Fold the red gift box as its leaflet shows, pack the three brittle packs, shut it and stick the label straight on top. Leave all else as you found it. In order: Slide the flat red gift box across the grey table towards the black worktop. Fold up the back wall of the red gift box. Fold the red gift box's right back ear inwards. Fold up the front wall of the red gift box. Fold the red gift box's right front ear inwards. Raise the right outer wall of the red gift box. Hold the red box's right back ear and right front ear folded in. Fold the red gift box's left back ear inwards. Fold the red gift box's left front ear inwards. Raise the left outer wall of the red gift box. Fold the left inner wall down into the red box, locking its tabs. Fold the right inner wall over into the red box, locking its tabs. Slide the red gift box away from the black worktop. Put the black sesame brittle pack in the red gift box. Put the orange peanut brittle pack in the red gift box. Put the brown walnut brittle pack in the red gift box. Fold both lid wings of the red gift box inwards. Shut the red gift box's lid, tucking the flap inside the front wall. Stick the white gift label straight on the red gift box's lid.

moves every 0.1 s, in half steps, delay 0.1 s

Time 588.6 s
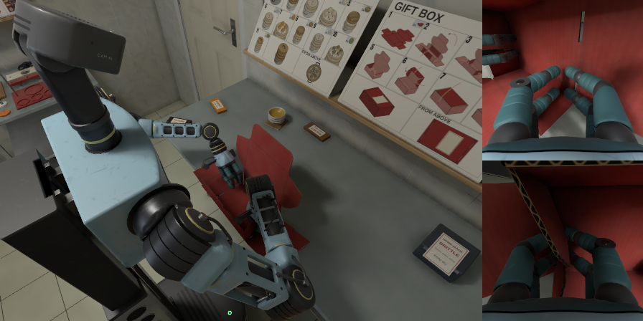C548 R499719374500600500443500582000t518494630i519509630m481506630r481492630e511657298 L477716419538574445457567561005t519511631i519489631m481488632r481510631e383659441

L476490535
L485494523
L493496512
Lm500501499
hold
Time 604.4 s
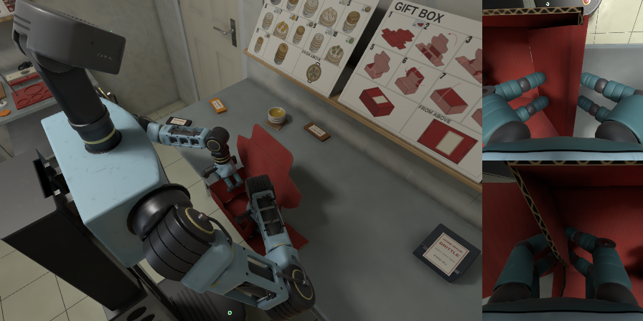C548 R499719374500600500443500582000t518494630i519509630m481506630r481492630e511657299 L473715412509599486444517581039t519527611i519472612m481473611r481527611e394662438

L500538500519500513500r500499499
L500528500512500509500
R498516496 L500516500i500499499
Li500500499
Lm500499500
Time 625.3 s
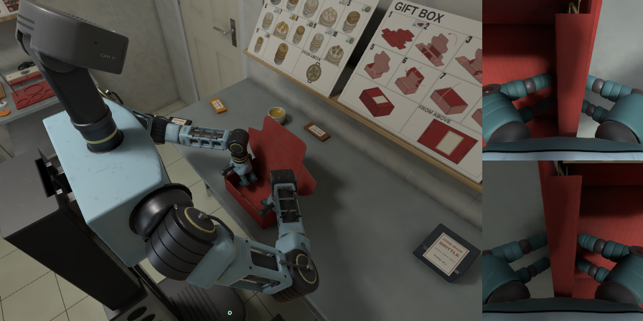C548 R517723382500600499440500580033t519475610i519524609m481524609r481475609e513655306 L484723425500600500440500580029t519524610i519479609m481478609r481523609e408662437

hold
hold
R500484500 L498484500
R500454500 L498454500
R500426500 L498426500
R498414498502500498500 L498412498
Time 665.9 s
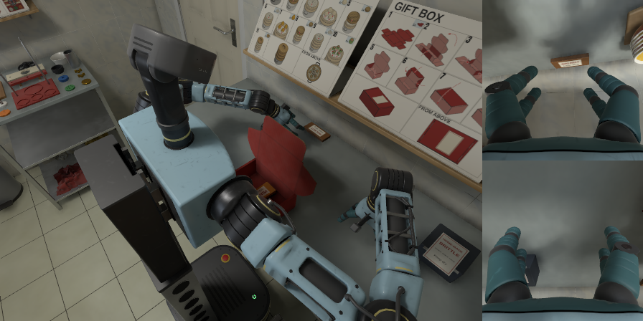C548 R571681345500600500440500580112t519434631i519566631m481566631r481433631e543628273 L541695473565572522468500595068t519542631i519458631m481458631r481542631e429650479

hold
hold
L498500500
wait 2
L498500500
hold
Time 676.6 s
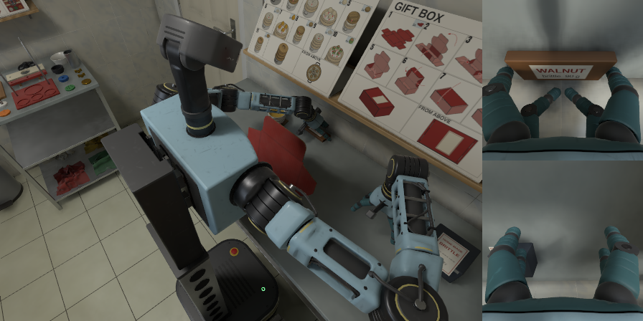C548 R582681353500600500440500580112t519434631i519566631m481566631r481433631e554628282 L572717492548581534442500581112t519567630i519426627m481491631r481510631e471657472

Lm500505500r500495500
Lt500494502i500509504m500507497r500493497
Lt500499501i500502501m500502500r500498500
Lt500501500i500505503m500502500r500497500
Lt500494502i500507503m500509496r500491496
Lt500485504i500519506m500518490r500482490
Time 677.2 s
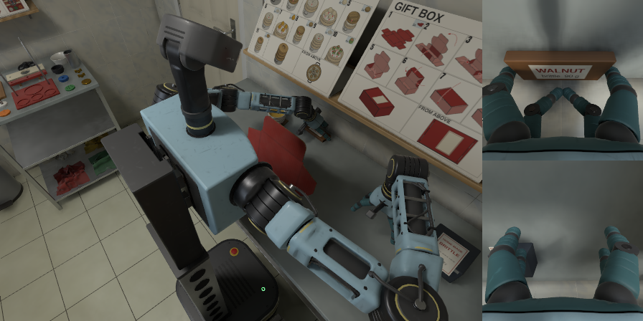C548 R582681353500600500440500580112t519434631i519566631m481566631r481433631e554628282 L572717492548581534442500581112t519567631i519429629m481494632r481507632e471657472

Lt500478505i500529507m500526484r500474484
Lt500480504i500529506m500525484
L496490498i500530506m500525484
L494478496500502498500
L481464487500504496500
L461456476502510494500
L444456467504512494500
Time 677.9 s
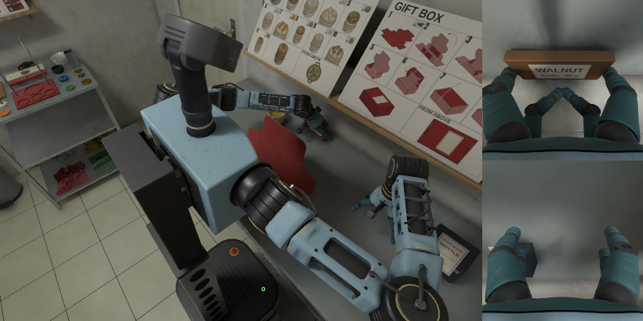C548 R582681353500600500440500580112t519434631i519566631m481566631r481433631e554628282 L572714492549580534443500582112t519562632i519431629m481495631r481505631e469656474

L438456460504514492500
L436454458504516492500
L434452460502520494500
L430444462502522494500e426474536
L428438464502524496500
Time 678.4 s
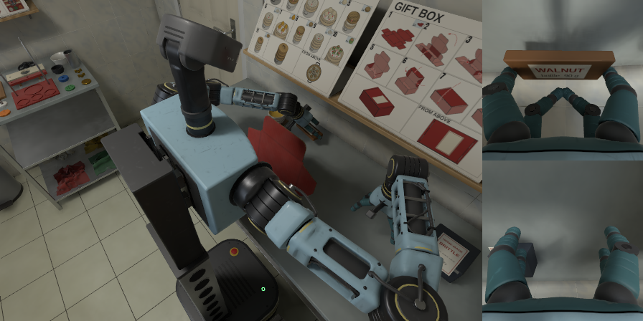C548 R582681353500600500440500580112t519434631i519566631m481566631r481433631e554628282 L559704483556576531452500588112t519562632i519431629m481495631r481505631e453656482

L422438471500520498500
L413444485498516502500
L406456505496506508500
L398468524493496514500
L396480536493488518500
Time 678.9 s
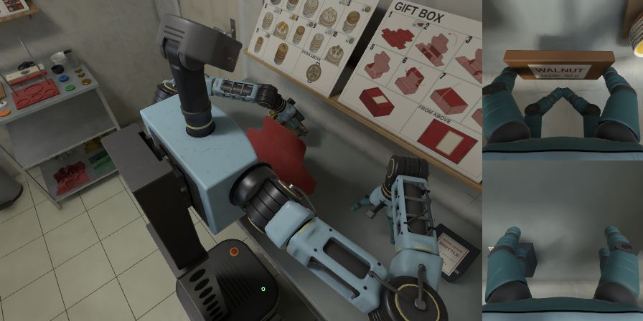C548 R582681353500600500440500580112t519434631i519566631m481566631r481433631e554628282 L542692478561576524463500593112t519562632i519431629m481495631r481505631e435648489

L395484544491486520500
L395490546491484520500
L397492550491482520500i500531507
L397498552491480518500
L397502554491478518500
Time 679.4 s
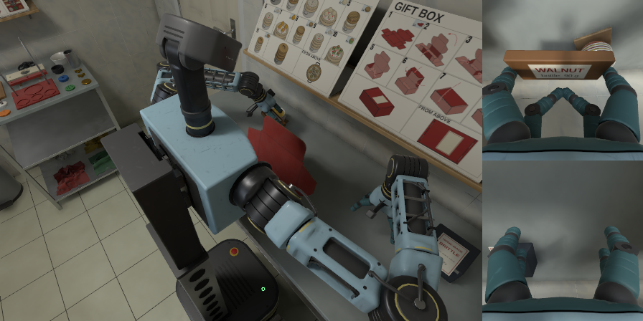C548 R582681353500600500440500580112t519434631i519566631m481566631r481433631e554628282 L520689487548584524454501589112t519562632i519431629m481495631r481505631e418639489

L397504554491478516500
L399502554491478516500
L423502544493484512500
L457500524
L483500509498496504500
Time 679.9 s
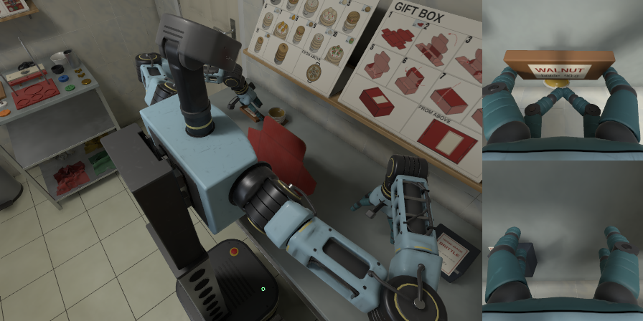C548 R582681353500600500440500580112t519434631i519566631m481566631r481433631e554628282 L498690499535590525441500581112t519562632i519431629m481495631r481505631e403629486

hold
hold
L498498498
hold
hold
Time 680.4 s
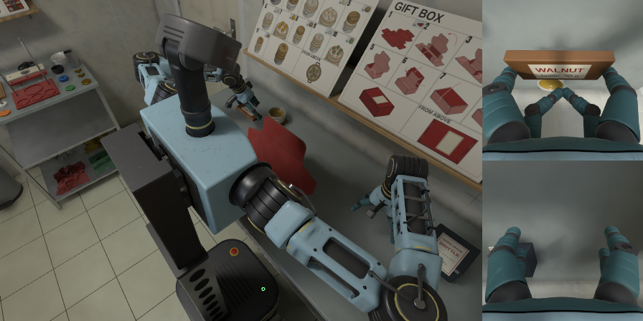C548 R582681353500600500440500580112t519434631i519566631m481566631r481433631e554628282 L496690500533591525440500580112t519562632i519431629m481495631r481505631e403628485

L498498496
hold
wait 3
R498494498 L498494500
R498480498e500484502 L498480500e502482500
R498464498e502466502 L498462498t500483503i500532507e502464500
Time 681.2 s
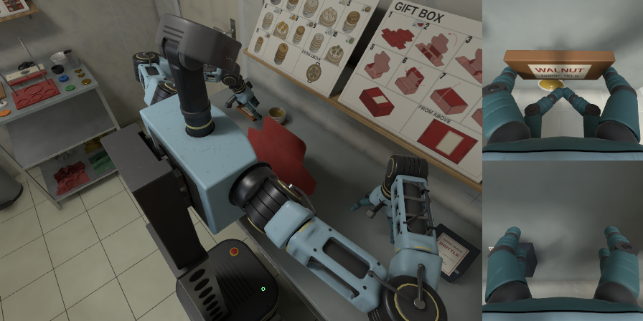C548 R582681353500600500440500580112t519434631i519566631m481566631r481433631e554628282 L496690500533591525440500580112t519562632i519431629m481495631r481505631e403628485

R498446500e502450502 L498446498e502448500
R498436498e502446502 L498434498e500442500
R498432498e502444502 L498430498e500442500
R498438498e502446502 L498436498e500444500
R498444498e502448502 L498444500e502446500
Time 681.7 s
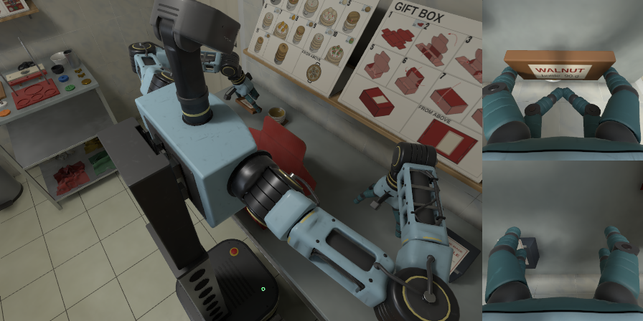C548 R582669353500600500440500580112t519434631i519566631m481566631r481433631e554618282 L496678500533591525440500580112t519563631i519431629m481495631r481505631e402618485

R498446498e502448502 L498446500e502446500
R498446498e502448502 L498446500e502446500
R498454498e500448502 L498454498e502448502
R498470498e500462502 L498470498e504462502
Re502480502
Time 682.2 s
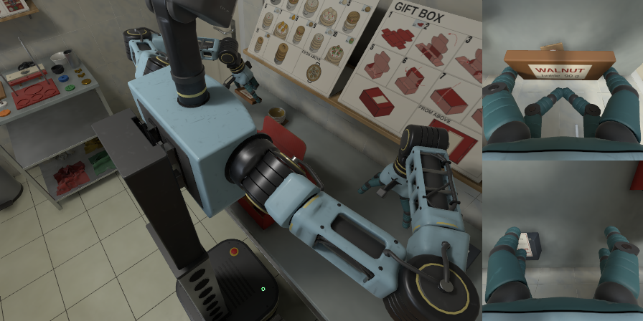C548 R582658353500600500440500580112t519434631i519566631m481566631r481433631e554606282 L496667500533591525440500580112t519563631i519431629m481495631r481505631e402606485

hold
hold
hold
hold
B499500500
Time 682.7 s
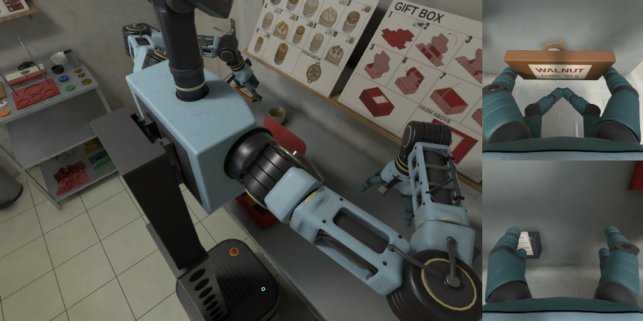C548 R582656353500600500440500580112t519434631i519566631m481566631r481433631e554603282 L496665500533591525440500580112t519563631i519431629m481495631r481505631e403603485

B492500500
B479501500
R494498496 B464502499
B452503499
B443503499
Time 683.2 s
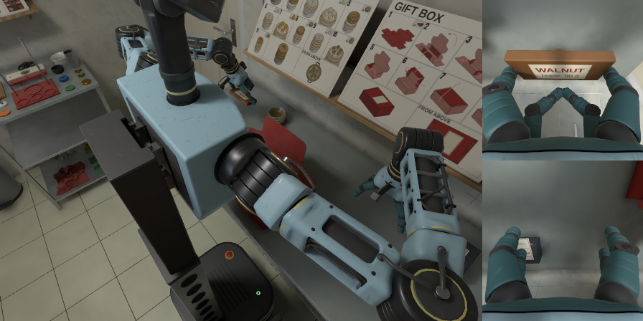C548 R574657348500600500440500580112t519434631i519566631m481566631r481433631e547602277 L489666494532591524440500580112t519563631i519431629m481495631r481505631e395603480

B438504499
B438504499
B441503499
B447503500
B457502500
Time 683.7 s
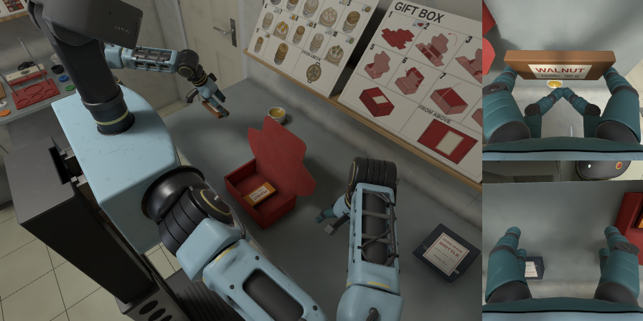C548 R547656329500600500440500580112t519434631i519566631m481566631r481433631e522603260 L462665476533591524440500580112t519563631i519431629m481495631r481505631e371603464

B469502499
B483501499
hold
hold
hold
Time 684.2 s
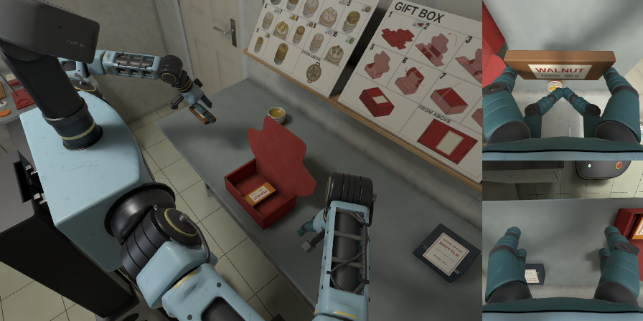C548 R537656323501600500440500580112t519434631i519566631m481566631r481433631e510603252 L452665470533591524440500580112t519563631i519431629m481495631r481505631e359603456

hold
hold
hold
hold
hold
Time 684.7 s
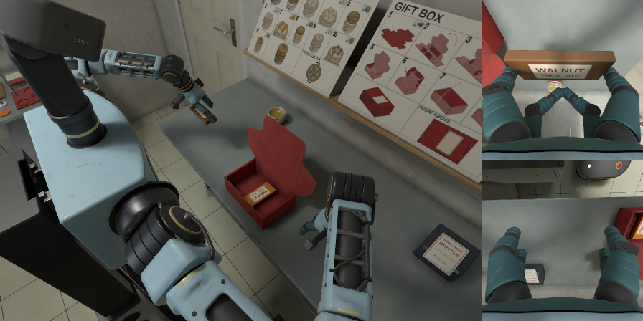C548 R538656323500600500441500580112t519434631i519566631m481566631r481433631e510603252 L453665470533591524440500580112t519563631i519431629m481495631r481505631e359603456

hold
hold
hold
L500500492
L516518465502500496500
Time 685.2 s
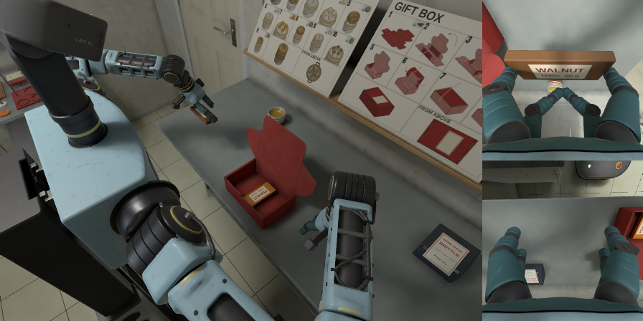C548 R538656323500600500440500580112t519434631i519566631m481566631r481433631e510603252 L453665470533591524440500580112t519563631i519431629m481495631r481505631e359603456

L536538434504500494500
L551552411506500492500
L556556403506500492500
L556554401507500490500
L554552401507500490500
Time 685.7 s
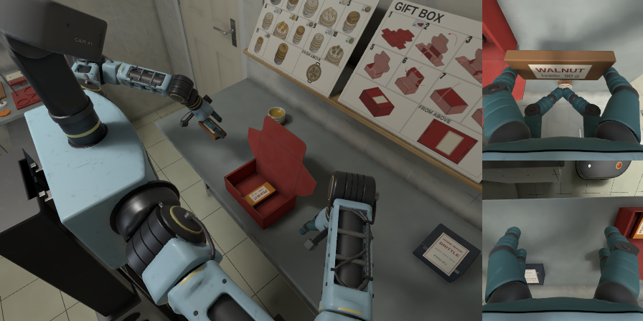C548 R538656323500600500440500580112t519434631i519566631m481566631r481433631e510603252 L462674455536589528440500580112t519563631i519431629m481495631r481505631e367612459

L556548403507500490500
L558542405505500490500
L561534409504500492500
L561526413504500494500e589560477
L563520417504502494500
